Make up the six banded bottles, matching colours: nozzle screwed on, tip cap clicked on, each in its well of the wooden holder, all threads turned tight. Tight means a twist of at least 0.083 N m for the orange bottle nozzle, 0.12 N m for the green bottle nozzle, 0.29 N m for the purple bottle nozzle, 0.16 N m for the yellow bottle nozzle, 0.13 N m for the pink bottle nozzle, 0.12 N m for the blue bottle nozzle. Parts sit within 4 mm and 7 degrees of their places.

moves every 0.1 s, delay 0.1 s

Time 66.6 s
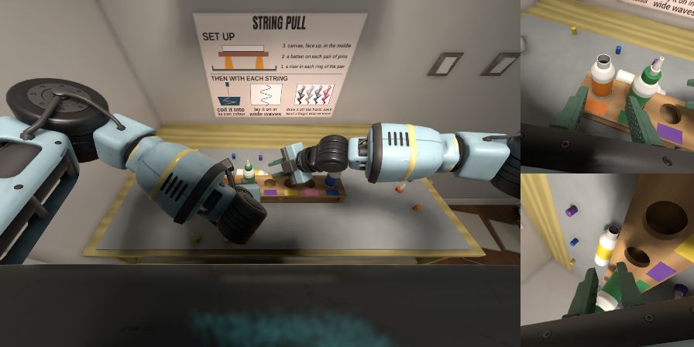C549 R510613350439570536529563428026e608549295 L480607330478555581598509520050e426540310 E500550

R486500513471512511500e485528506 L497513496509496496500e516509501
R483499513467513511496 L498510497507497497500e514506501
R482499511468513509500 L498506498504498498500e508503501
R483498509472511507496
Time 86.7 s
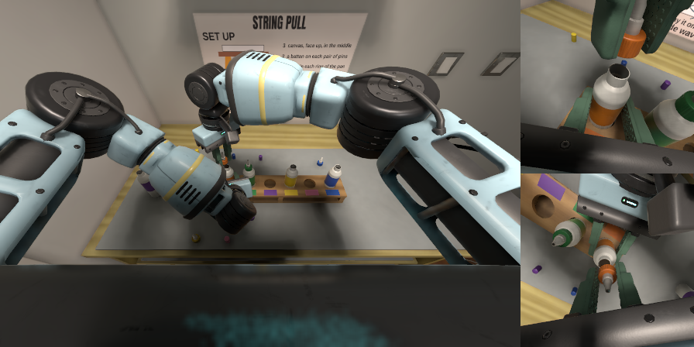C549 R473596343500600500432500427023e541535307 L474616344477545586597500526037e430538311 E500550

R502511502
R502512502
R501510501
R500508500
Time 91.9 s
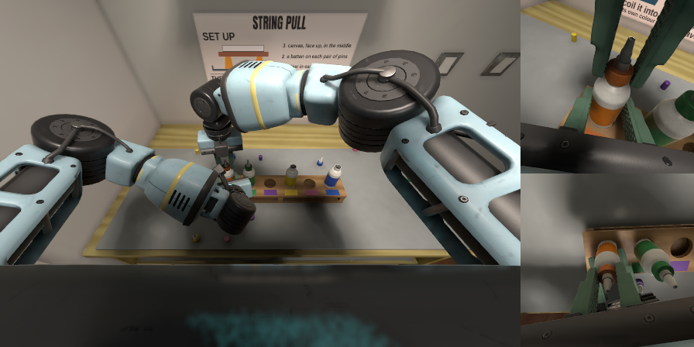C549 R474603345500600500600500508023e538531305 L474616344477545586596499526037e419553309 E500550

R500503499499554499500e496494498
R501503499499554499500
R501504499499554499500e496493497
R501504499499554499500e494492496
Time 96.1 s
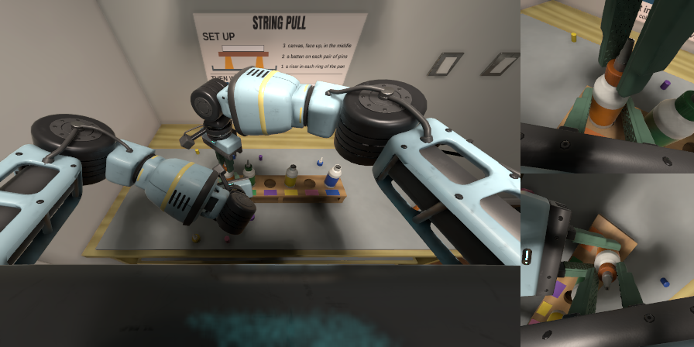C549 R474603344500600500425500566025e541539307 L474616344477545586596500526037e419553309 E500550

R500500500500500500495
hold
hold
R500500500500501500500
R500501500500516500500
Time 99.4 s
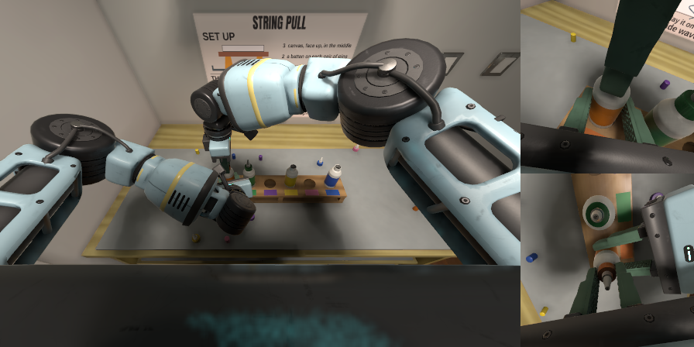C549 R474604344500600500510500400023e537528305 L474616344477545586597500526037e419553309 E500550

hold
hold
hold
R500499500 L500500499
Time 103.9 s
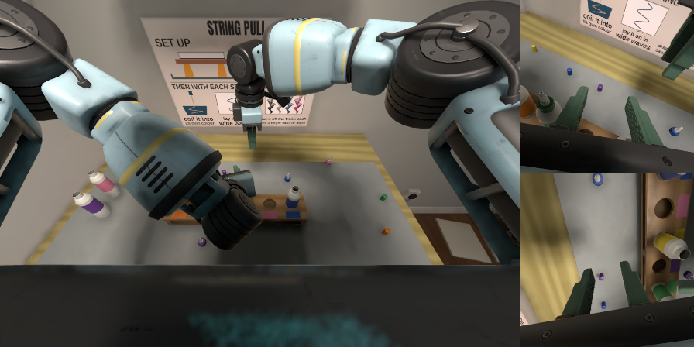C549 R494588356500600500510500400035e551521306 L475590328477548585596500526050e430517306 E500550

L453502496487500496500
L447502494485500495500
L445501494484500495500
L445502494484500495500
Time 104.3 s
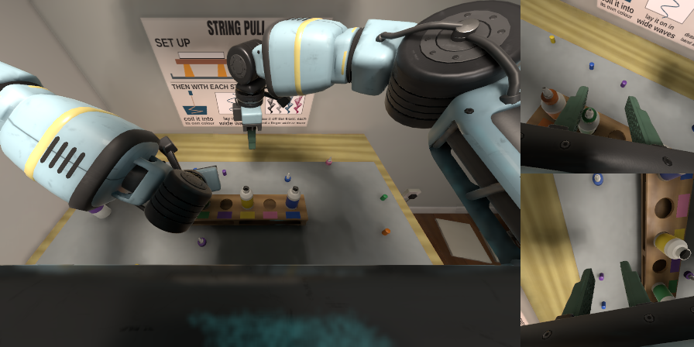C549 R494589356500600500510500400035e551521306 L456591327480564574596500526050e402513297 E500550

L445502494484500495500e429506440
L445502494484500495500e438512437
L446505495485500495500e447528440
L447508495485500496500e456545445
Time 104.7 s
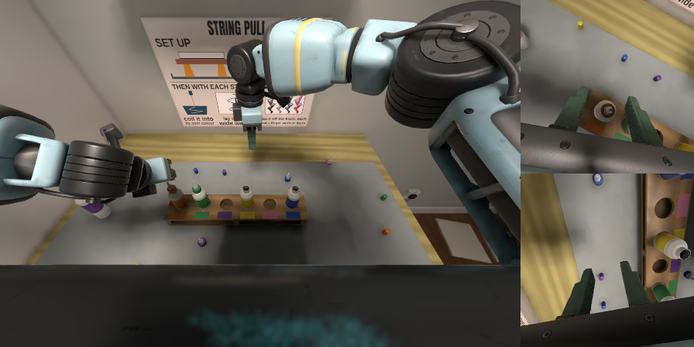C549 R494589356500600500510500400035e551521306 L431591325485581556596500526050e371516273 E500550

L445511495484500496500e466552450
L444511495485500496500e478545456
L443511494485500496500e486532463
L443511494484500497500
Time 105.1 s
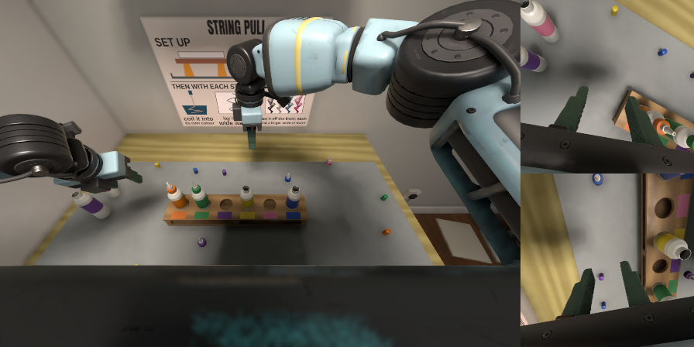C549 R494588356500600500510500400035e551521306 L408595323491593536596499527050e356535250 E500550

L444512494484501496500
L447510495485501496500
L452509495487500497500
L461507496489500498500
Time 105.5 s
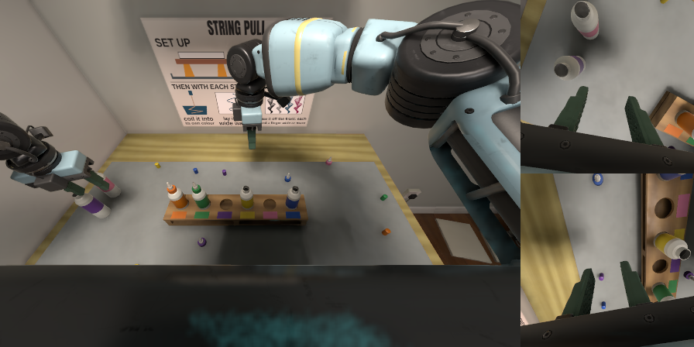C549 R494588356500600500510500400035e551521306 L383600321497599513596499526050e353542242 E500550

L472505497492500499500
L483503499495500499500
L491501500
hold
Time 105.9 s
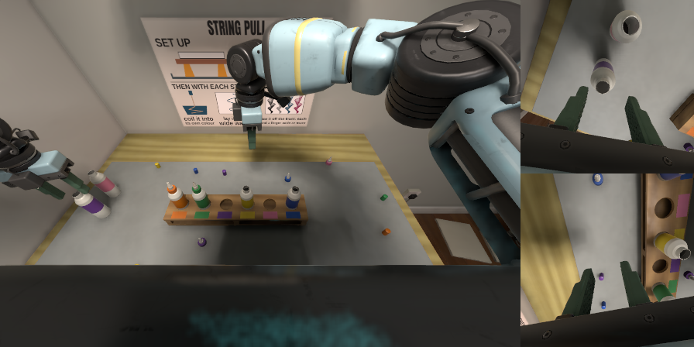C549 R494588356500600500510500400035e551521306 L370602319500600501596499527050e353542243 E500550

hold
hold
L498508502
L496516504
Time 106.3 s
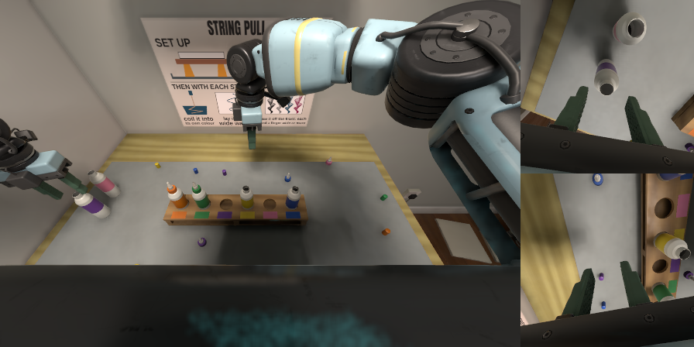C549 R494588356500600500510500400035e551521306 L370602320500600501596500527050e353542243 E500550

L496523503
L498527502500500501500
L499525500
L500519500
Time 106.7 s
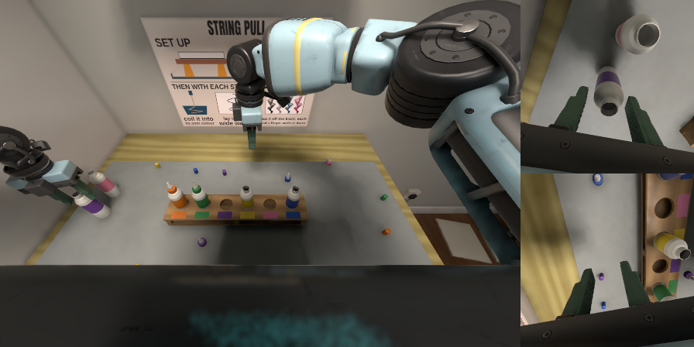C549 R494588356500600500510500400035e551521306 L368613321500600500596500526050e354542245 E500550

L500511500
L500505500500500500496
L500502500
L500501500500500500496
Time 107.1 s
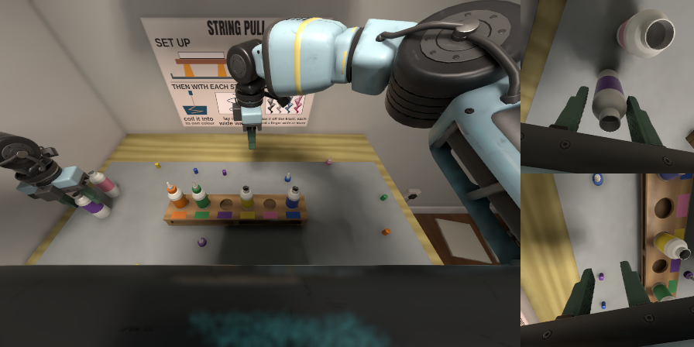C549 R494588356500600500510500400035e551521306 L368617321499600500596501526046e354543246 E500550

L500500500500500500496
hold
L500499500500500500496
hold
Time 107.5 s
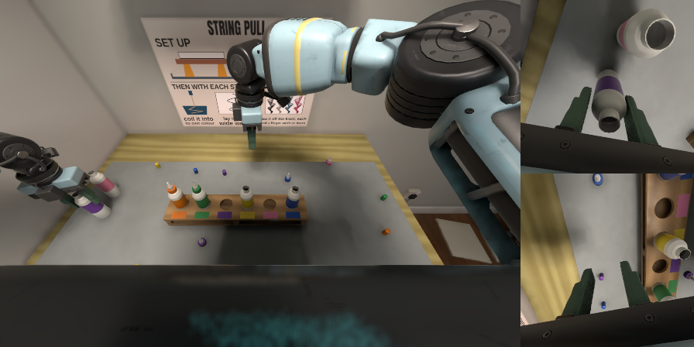C549 R494588356500600500510500400035e551521306 L368617321499600500596501526039e354543246 E500550

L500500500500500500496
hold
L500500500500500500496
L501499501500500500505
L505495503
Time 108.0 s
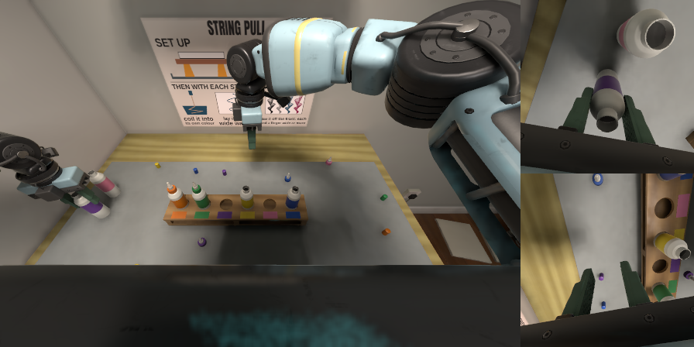C549 R494588356500600500510500400035e551521306 L368617321499600500596501526038e354543246 E500550

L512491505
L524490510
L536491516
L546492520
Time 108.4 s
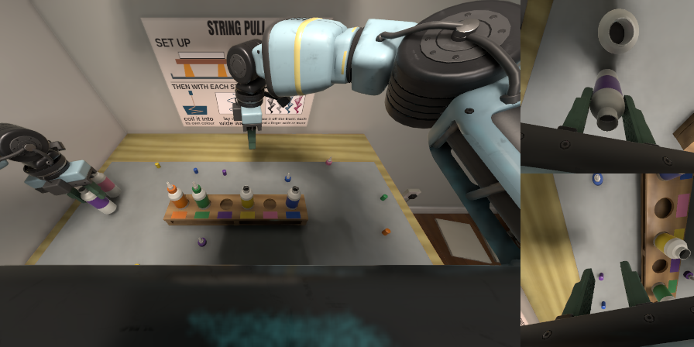C549 R494588356500600500510500400035e551521306 L376614324499600500596501526039e355542249 E500550

L553492522e514488536
L555492522e518487539
L556492521e520487538
L556493518e523489538
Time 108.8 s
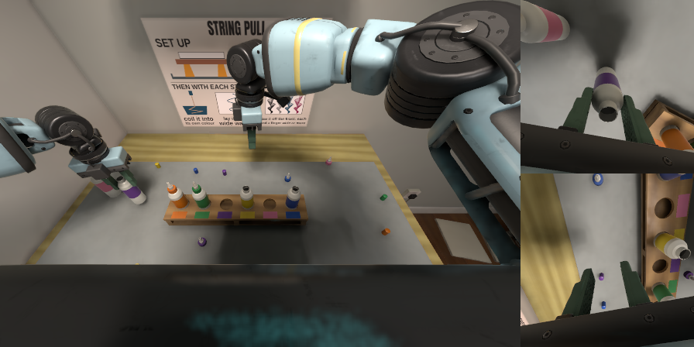C549 R494589356500600500510500400035e551521306 L399610333499600500596501526038e361537265 E500550

L557492516
L558491515
L558492512
L559492508e533491532
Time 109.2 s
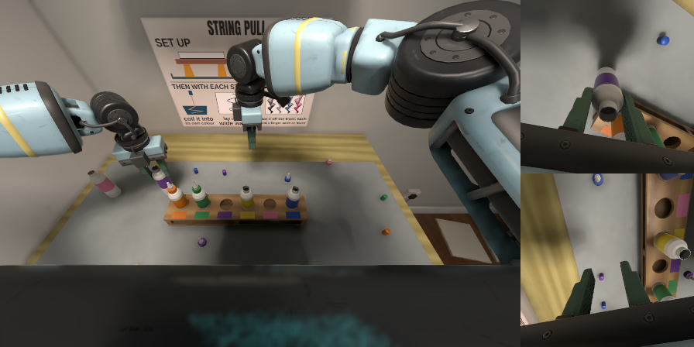C549 R494588356500600500510500400035e551521306 L424607339499600500596501526038e372533281 E500550

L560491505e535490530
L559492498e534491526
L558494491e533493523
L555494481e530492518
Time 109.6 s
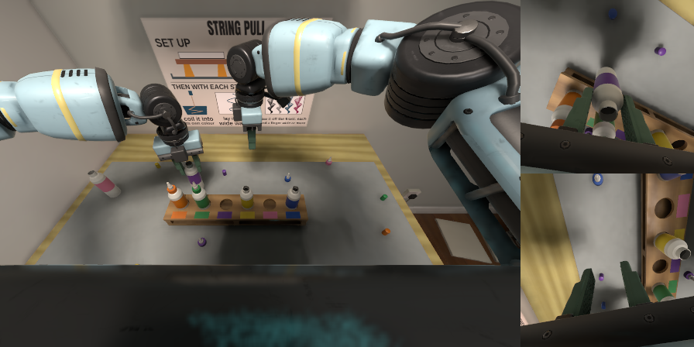C549 R494589356500600500510500400035e551521306 L450604339499600500596501526038e387529294 E500550

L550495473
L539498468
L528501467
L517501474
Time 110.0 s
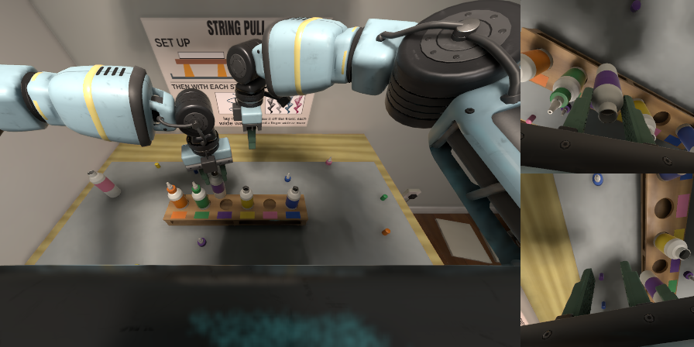C549 R494588356500600500510500400035e551521306 L470602327499600501596500526038e398526300 E500550

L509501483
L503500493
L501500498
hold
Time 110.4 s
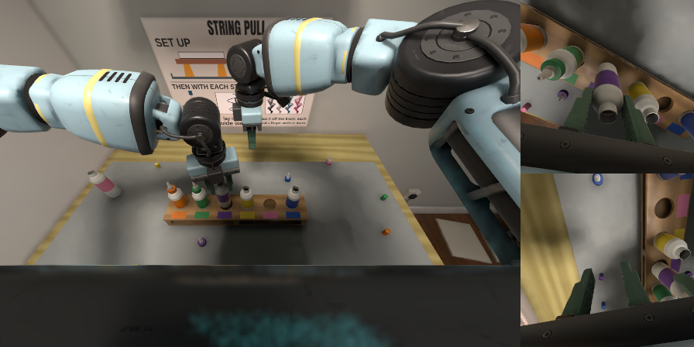C549 R494588356500600500510500400035e551521306 L473602321500600500596500526038e401525301 E500550

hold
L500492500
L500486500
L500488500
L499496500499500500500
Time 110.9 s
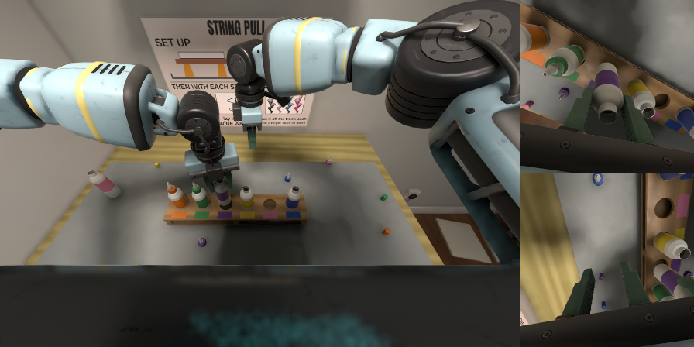C549 R494588356500600500510500400035e551521306 L474599321500600500597500526038e400524300 E500550

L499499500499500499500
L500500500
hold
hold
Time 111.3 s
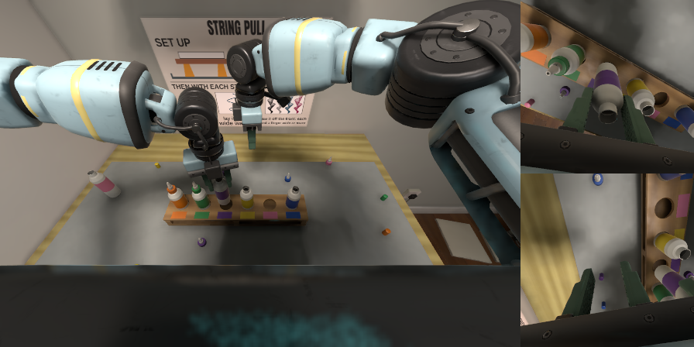C549 R494588356500600500510500400035e551521306 L473598321501600499596499526038e400524300 E500550

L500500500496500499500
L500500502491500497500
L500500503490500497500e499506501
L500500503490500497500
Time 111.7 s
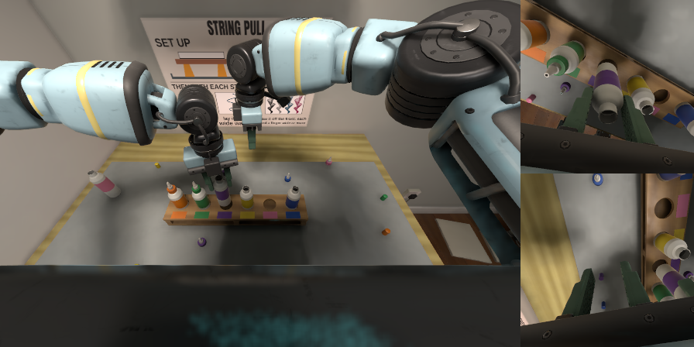C549 R494588356500600500510500400035e551521306 L473598321503600491596499526038e399526300 E500550

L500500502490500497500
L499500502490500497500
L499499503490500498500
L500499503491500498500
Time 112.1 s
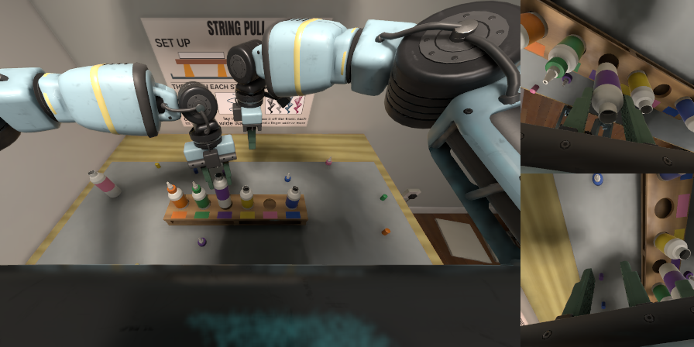C549 R494589356500600500510500400035e551521306 L473598322507597476596499526038e400529301 E500550

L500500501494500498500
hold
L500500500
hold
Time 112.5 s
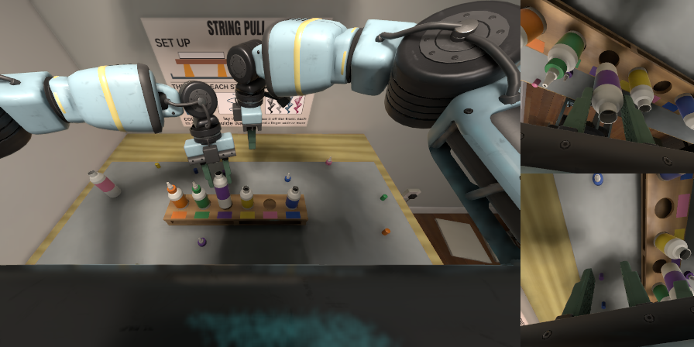C549 R494589356500600500510500400035e551521306 L473598323509595469596499526038e401532302 E500550

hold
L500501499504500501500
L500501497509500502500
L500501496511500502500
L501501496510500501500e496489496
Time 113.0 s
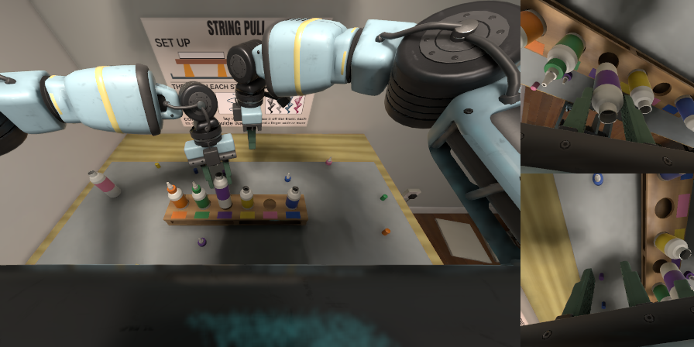C549 R494589356500600500510500400035e551521306 L473599322508597475596499526038e400530302 E500550

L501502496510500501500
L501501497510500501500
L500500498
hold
